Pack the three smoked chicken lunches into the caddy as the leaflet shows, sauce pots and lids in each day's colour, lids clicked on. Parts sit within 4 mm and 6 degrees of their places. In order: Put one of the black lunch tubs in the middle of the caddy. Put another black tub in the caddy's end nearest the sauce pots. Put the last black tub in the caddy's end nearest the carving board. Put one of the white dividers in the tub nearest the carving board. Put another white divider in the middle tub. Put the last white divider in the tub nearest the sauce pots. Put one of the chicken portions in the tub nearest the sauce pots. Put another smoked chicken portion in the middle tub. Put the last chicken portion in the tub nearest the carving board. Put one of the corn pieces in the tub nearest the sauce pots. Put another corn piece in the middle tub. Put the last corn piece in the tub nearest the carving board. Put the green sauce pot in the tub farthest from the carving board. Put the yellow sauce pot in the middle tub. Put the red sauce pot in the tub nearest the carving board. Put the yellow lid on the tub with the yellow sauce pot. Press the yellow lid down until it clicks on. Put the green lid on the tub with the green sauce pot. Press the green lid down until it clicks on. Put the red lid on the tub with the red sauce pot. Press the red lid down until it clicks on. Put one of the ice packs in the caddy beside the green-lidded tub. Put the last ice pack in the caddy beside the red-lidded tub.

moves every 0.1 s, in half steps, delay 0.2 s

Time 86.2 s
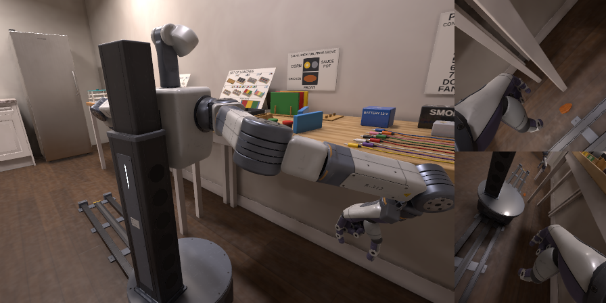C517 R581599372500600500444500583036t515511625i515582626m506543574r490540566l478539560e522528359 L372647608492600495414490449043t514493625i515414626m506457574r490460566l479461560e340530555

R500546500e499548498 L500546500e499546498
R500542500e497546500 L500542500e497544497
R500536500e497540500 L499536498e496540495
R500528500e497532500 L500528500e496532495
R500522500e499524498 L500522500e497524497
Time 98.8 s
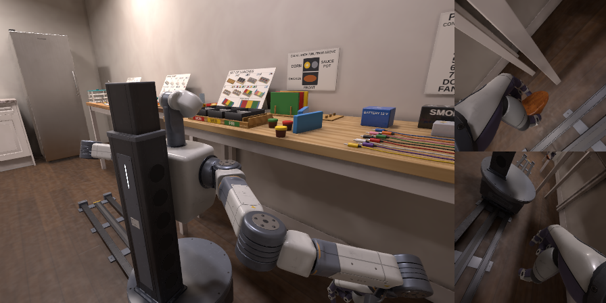C517 R581649372500600500444500583036t515511625i515582626m506543574r490540566l478539560e521580359 L373655606483598489417480448027t515482624i515426625m506455562r490457556l478458551e328576531

R500460500e500458500 L500458500e500456500
R500460500e500458500 L500460500e500458500
R500462500e500460500 L500462500e500462500
R500462500e500462500 L500460500e500464500
R500464500e500462500 L500462500e500462500
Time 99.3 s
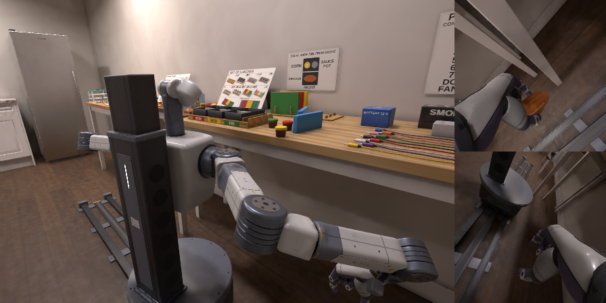C517 R581638372500600500444500583036t515511625i515582626m506543574r490540566l478539560e521570359 L373644606483598489417480448027t515482624i515426625m506455562r490457556l478458551e328566531

R500462500e499462498 L500462500e500464503
R500460500e500460500 L500460500e500460500
R500458500e500458500 L500458500e500458500
R500460500e500458500 L500458500e500458500
R500458500e500460500 L502458499e500458500
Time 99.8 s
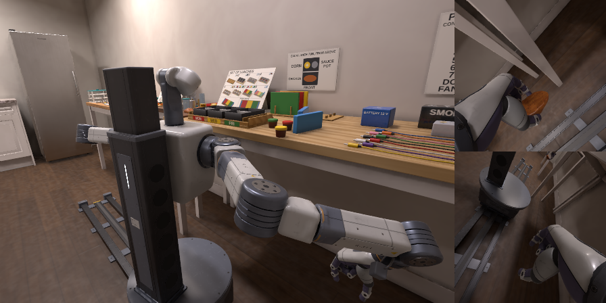C517 R581628372500600500444500583036t515511625i515582626m506543574r490540566l478539560e521560359 L373634606483598489417480448027t515482624i515426625m506455562r490457556l478458551e328556531

R500456500e499458498 L500456500e500458503
R500456500e500456500 L500456500e500454500
R500456500e500456500 L500456500e500456500
R500460500e500458500 L500458500e500458500
R500458500e500458500 L500456500e500458500
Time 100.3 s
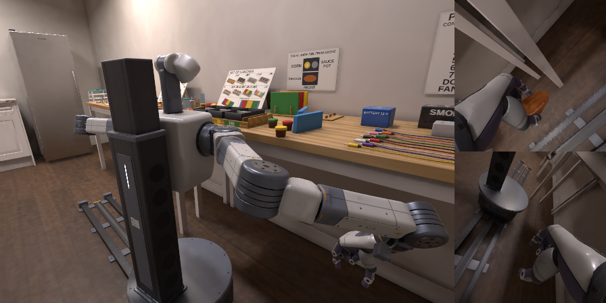C517 R581617372500600500444500583036t515511625i515582626m506543574r490540566l478539560e521549359 L373623606483598489417480448027t515482624i515426625m506455562r490457556l478458551e328545531

R500458500e500456500 L500456500e500458500
R500458500e500458500 L500456500e500458500
R500458500e500458500 L500458500e500458500
R500458500e500458500 L500460500e500456500
R500458500e500458500 L500460500e500458500
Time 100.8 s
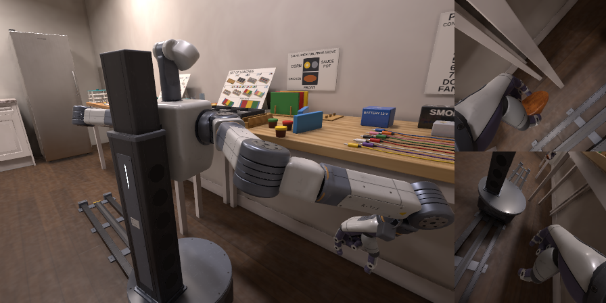C517 R581606372500600500444500583036t515511625i515582626m506543574r490540566l478539560e521538359 L373612606483598489417480448027t515482624i515426625m506455562r490457556l478458551e328534531

R500460500e500460500 L501458502e500460500
R500462500e500462500 L500460500e500462500
R502462499e500462500 L500462500e500462500
R502464499e500464500 L500464500e500464500
R500468500e500468500 L500468500e500468500
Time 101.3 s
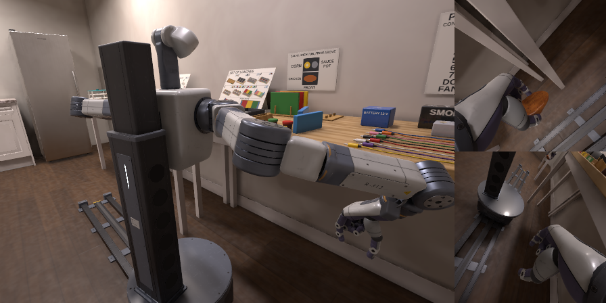C517 R581596372500600500444500583036t515511625i515582626m506543574r490540566l478539560e521528359 L373602606483598489417480448027t515482624i515426625m506455562r490457556l478458551e328523531

R500470500e497470500 L500468500e500470500
R499470498e497470500 L500468500e500470500
R499474498e500470500 L500472500e498470501
R500478500e501470502 L500478500e501466504
R501484502e501480502 L500484500e503474503
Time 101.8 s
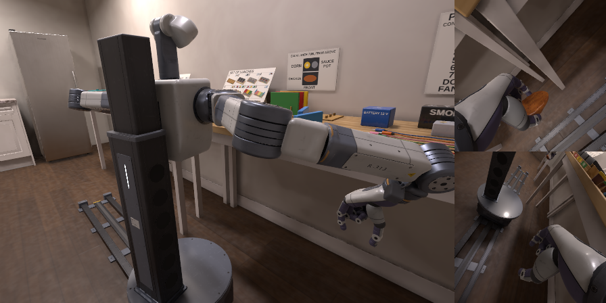C517 R581587372500600500444500583036t515511625i515582626m506543574r490540566l478539560e521519359 L373594606483598489417480448027t515482624i515426625m506455562r490457556l478458551e328515531

Re500488500 L502490499e501486504
R500498500
L500496500
hold
hold
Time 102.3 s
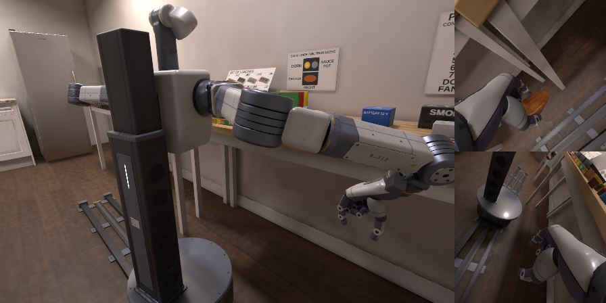C517 R581584372500600500444500583036t515511625i515582626m506543574r490540566l478539560e522515359 L373590606483598489417479448027t515482624i515426625m506455562r490457556l478458551e328510531

R500496500 L500496500
R500492500e499492498 L500490500e499492498
R500482500e499482498 L500482500e498484501
R500472500e500472500 L500472500e500472500
R500464500e500464500 L500464500e500462500
R500458500e500458500 L500456500e500458500
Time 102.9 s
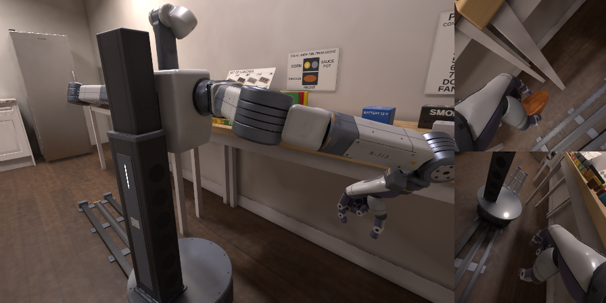C517 R581582372500600500444500583036t515511625i515582626m506543574r490540566l478539560e521513359 L373588606483598489417480448027t515482624i515426625m506455562r490457556l478458551e328508531

R500450500e497454500 L500448500e499458498
R500444500e497450500 L500442500e500454497
R500452500e499456498 L500452500e500458500
R500464500e500464500 L500464500e500466500
R500468500e500468500 L500468500e500470500
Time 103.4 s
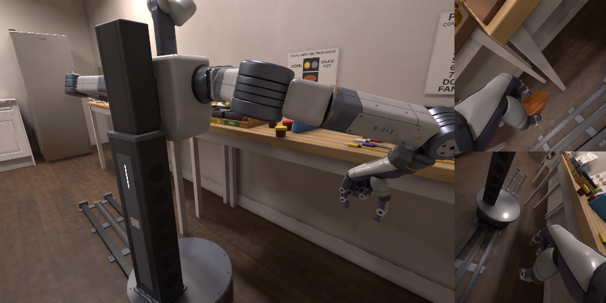C517 R581570372500600500444500583036t515511625i515582626m506543574r490540566l478539560e521502359 L373577606483598489417480448027t515482624i515426625m506455562r490457556l478458551e328498531

R500470500e500468500 L500468500e500468500
R500470500e500468500 L500468500e498466501
R500460500e500462500 L500460500e500462500
R502456499e500458500 L501456502e500458500
R499460498e500460500 L500460500e500460500
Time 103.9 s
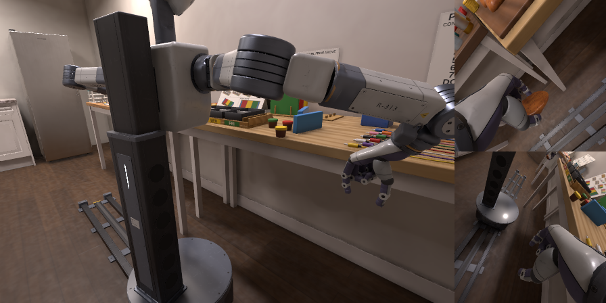C517 R581562372500600500444500583036t515511625i515582626m506543574r490540566l478539560e521493359 L373568606483598489417479448027t515482624i515426625m506455562r490457556l478458551e328489531

R500464500e500462500 L502464499e498460501
R500460500e500458500 L500458500e500456500
R500458500e500456500 L500456500e500456500
R500458500e500458500 L500458500e500460500
R500460500e500460500 L500460500e500460500
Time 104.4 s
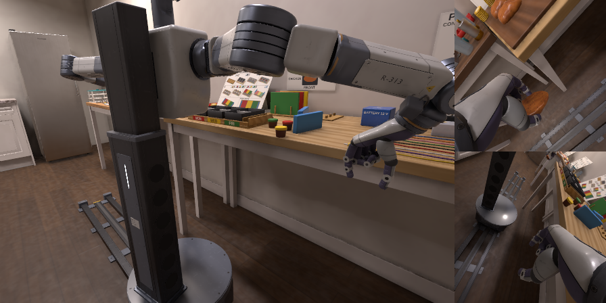C517 R581551372500600500444500583036t515511625i515582626m506543574r490540566l478539560e521483359 L373557606483598489417480448027t515482624i515426625m506455562r490457556l478458551e328478531

R500456500e500458500 L500456500e500458500
R500458500e500458500 L500458500e500458500
R500458500e500458500 L500456500e500458500
R500458500e500458500 L500456500e500458500
R500456500e500456500 L500454500e500456500
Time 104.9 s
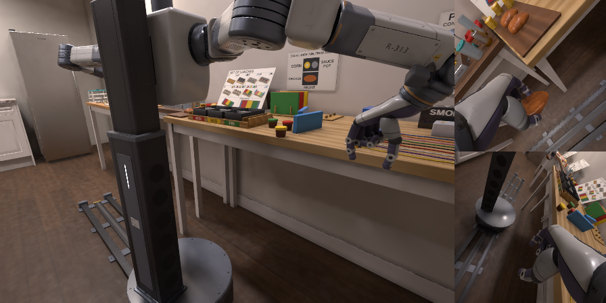C517 R581540372500600500444500583036t515511625i515582626m506543574r490540566l478539560e521472359 L373546606483598489417480448027t515482624i515426625m506455562r490457556l478458551e328468531

R500458500e500456500 L500458500e500456500
R500460500e500458500 L500460500e500456500
R500460500e500460500 L500460500e500460500
R500460500e500460500 L500458500e500462500
R500460500e500460500 L500458500e500462500
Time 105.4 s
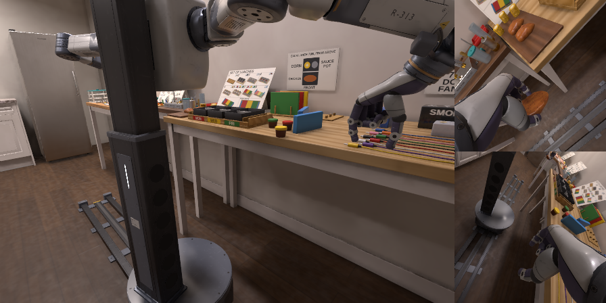C517 R581529372500600500444500583036t515511625i515582626m506543574r490540566l478539560e521461359 L373536606483598489417480448027t515482624i515426625m506455562r490457556l478458551e328457531

R500460500e500460500 L500460500e500460500
R502464499e500462500 L500464500e498460501
R502468499e500462500 L500468500e501458504
R500476500e500468500 L502476499e501464504
R500486500e500482500 L502484499e500480503
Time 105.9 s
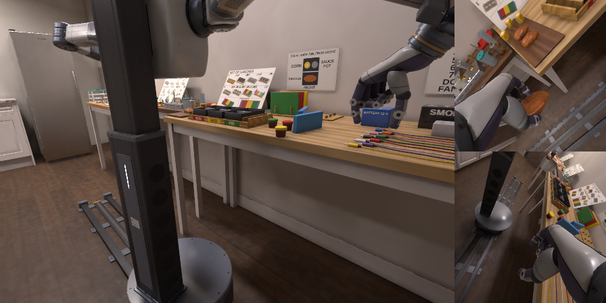C517 R581519372500600500444500583036t515511625i515582626m506543574r490540566l478539560e521451359 L373525606483598489417479448027t515482624i515426625m506455562r490457556l478458551e328447531

R500494500
hold
hold
hold
hold
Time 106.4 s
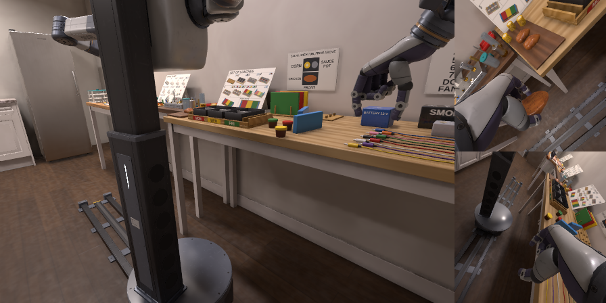C517 R581516372500600500444500583036t515511625i515582626m506543574r490540566l478539560e521447359 L373522606483598489417480448027t515482624i515426625m506455562r490457556l478458551e328442531

R496482520498502501500
R491464545500506506500 L504498499t500481496
R487464583499516514500 L528494499493494495500
R484478604498524523500 L553492497488490489500
R488490579498520520500e511476504 L544492496
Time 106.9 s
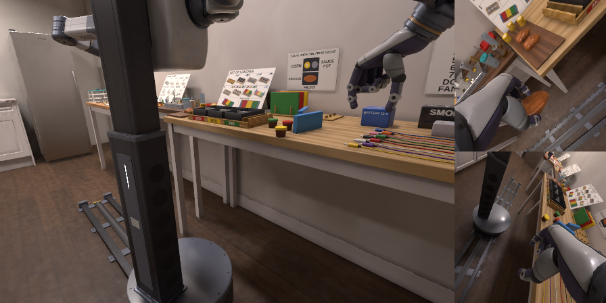C517 R579511378497600500446499584036t515511625i515582626m506543574r490540566l478539560e520445359 L374522605483598489418480447027t515482624i515426625m506455562r490457556l478458551e328442531

R495498534e511466504 L520496499
Re508466503
R495498515503504503500t500497500i500504500e512468505 L517494496496496495500
R488496566502516514500 L564488492484488487500
R481492616500524524500i500503500 L611482491475482480500
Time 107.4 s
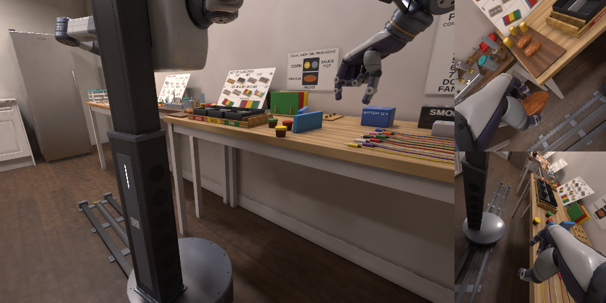C517 R577509391487599500456495590036t515511625i515582626m506543574r490540566l478539560e522439359 L381521605488598483419481445027t514482624i515426625m506455562r490457556l478458551e329442534

R479490639498528528500 L635478492471478475500
R478492635498528528500 L636480489471476475500
R476492631499530530500 L633478486471476475500
R474490630499530530500 L630480483471478475500
R474490633499530530500 L633482483471478475500
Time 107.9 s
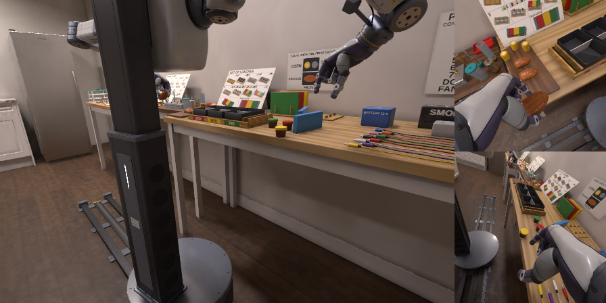C517 R571508421466594503478489597041t515509625i515585626m506543574r490540566l478539560e529435362 L411516601511592461426482435027t514482624i515426625m506455562r490457556l478458551e334444545

R476492634499528530500 L634486488471476475500
R477494636499528530500 L636492486471476475500
R477496633501528528500 L633496486471478475500
R476500631501528528500 L633500483471478475500t503481497e562516563
R476504631499528530500 L633506483471476475500e569514562
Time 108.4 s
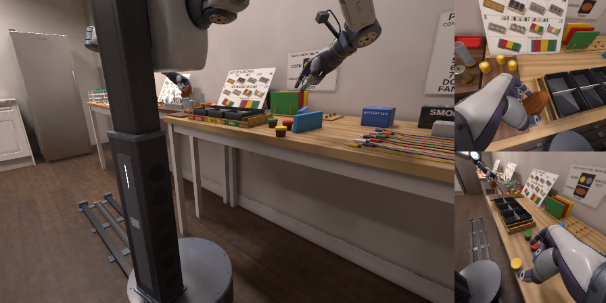C517 R564505455444582512506489599041t515509625i515585626m506543574r490540566l478539560e543436368 L447512597539573444436478427027t514482624i515426625m506455562r490457556l478458551e345447561

R476508631499528530500 L633510486471476475500
R474512633499528530500 L634514488471476475500
R474518633499528530500 L636516486471476475500
R478518616501526526500 L617514486476480478500
R487512571500516516500 L572510491485488486500
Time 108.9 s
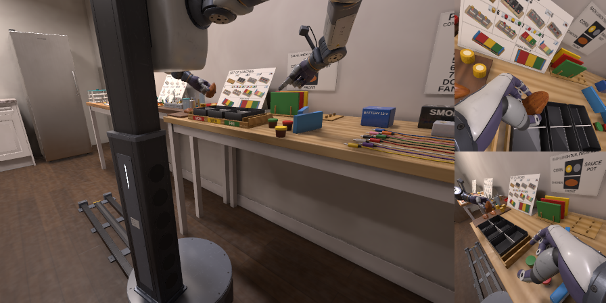C517 R556506489429565527531495595041t515509625i515585626m506543574r490540566l478539560e562441381 L482513592564546438445471422027t515482625i515426625m506455562r490457556l478458551e363453576

R493504532501508507500 L533502495493492492500
R495502515501506502500 L513500497
R496502514501504502500 L513500497497496497500
R497504515500504503500 L516502500
R500504518500504503500 L518504500496498498500
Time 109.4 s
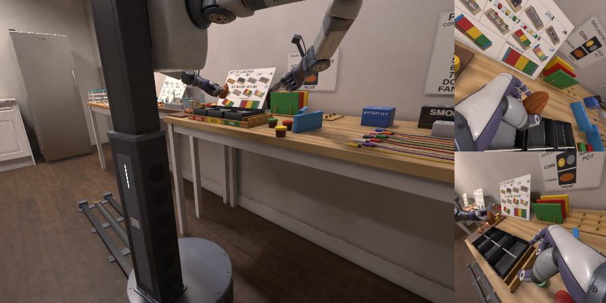C517 R553508504425557535542499591041t515509625i515585626m506543574r490540566l478539560e572445393 L497514590573533440449467420027t515482625i515426625m506455562r490457556l478458551e375461582

R499504517500504503500 L517502498497498497500
R497502515501502504500 L514500498496496495500
R496502514501502504500 L514500498
R496502514500504503500 L516502497496498498500
R499502517498504504500 L519502497496498498500
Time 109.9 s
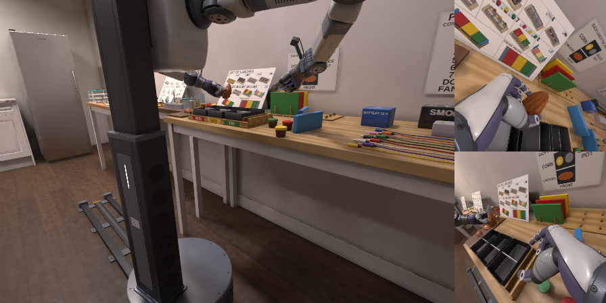C517 R553509508424554537544501590041t515509625i515585626m506543574r490540566l478539560e574446396 L501514590575529441450466420027t515482625i515426625m506455562r490457556l478458551e378463582

R497502518 L517502498496496495500
R496502517500504503500 L517502498496496495500
R495502515501504504500e505508512 L516502497
R496502514501504504500e502514509 L516500497496498498500
R495506522501504507500e503522513 L523502496495496497500
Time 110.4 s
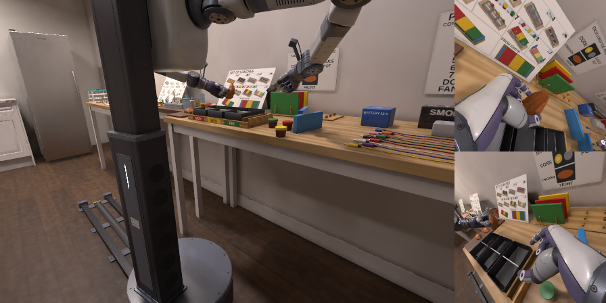C517 R552509512424552539547503588041t515509625i515585626m506543574r490540566l478539560e576447399 L506515590577525442451465420027t515482625i515426625m506455562r490457556l478458551e381466583

R488512563500512516500e514552538 L560506493487490488500
R479520605500520524500e522580568 L596510489480486483500
R473524628500526531500e521592592 L596512486479486484500
R476522634502526533500 L570510493484488487500
R469522632502526533500 L534504497
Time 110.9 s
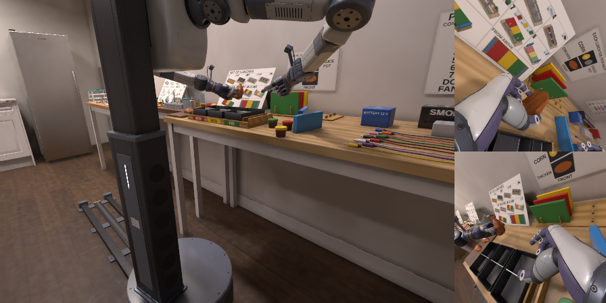C517 R548512528422542546554509583041t515509625i515585626m506543574r490540566l478539560e579458407 L521515588583512445453460421027t515482625i515426625m506455562r490457556l478458551e391473583

R468522628502526530500e509550624
R468522625501526528500e499546622 L497496500500498500500
R473520618501522528500e491542616
R482518592498518523500e489530591
R488512563500512516500e489518564
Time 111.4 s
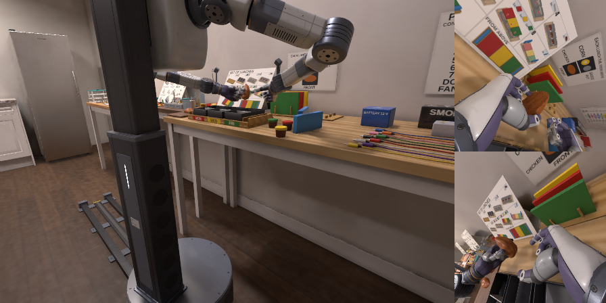C517 R541517562425519564566526570041t515509625i515585626m506543574r490540566l478539560e581475436 L527516587586506448455458421027t515482625i515426625m506455562r490457556l478458551e398480582

R493506532501508507500e495504534
Re498500513
hold
hold
R489504515498494507500
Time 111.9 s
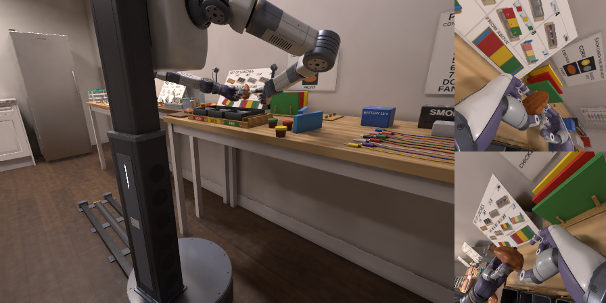C517 R539519574429512569569532565041t515509625i515585626m506543574r490540566l478539560e579480451 L527516587586506449455458421027t515482625i515426625m506455562r490457556l478458551e398479582

R475508529497486515500
R468510533496486517500
R474508528498490513500
R477502522 L500500500
R479504518
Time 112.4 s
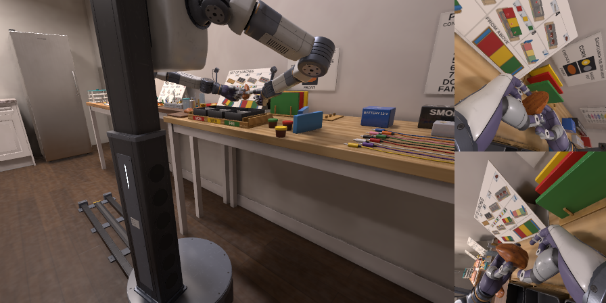C517 R534520579423506564560539569041t515509625i515585626m506543574r490540566l478539560e576484455 L527516587586506449455458421027t515482625i515426625m506455562r490457556l478458551e398479582

R480500517
R480502514
R487500509
R495500504
hold
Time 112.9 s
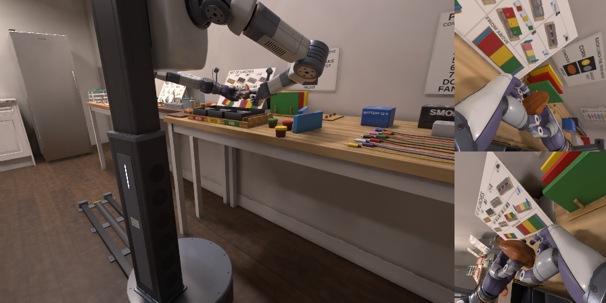C517 R529521583422505562559540570041t515509625i515585626m506543574r490540566l478539560e574485461 L527516587586506449455458421027t515482625i515426625m506455562r490457556l478458551e398479582

Rt500504500i500496500
hold
Rt500504500i500496500
Rt500503500i500495500
Rt500503500i500495500
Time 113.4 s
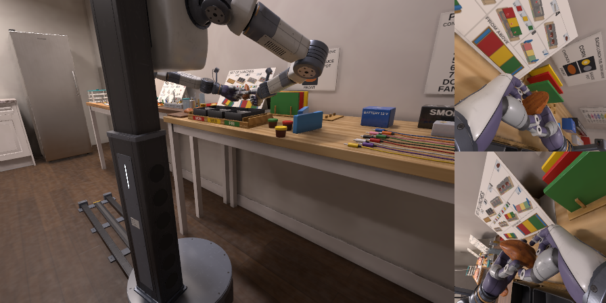C517 R528521583422505563559540570036t515512625i515582626m506543574r490540566l478539560e574485461 L527516587586506448455458421027t515482625i515426625m506455562r490457556l478458551e398479582

Rt500503500i500495500
Rt500504500i500494500
Rt500504500
Rt500504500i500500499
Rt500500499i500498500
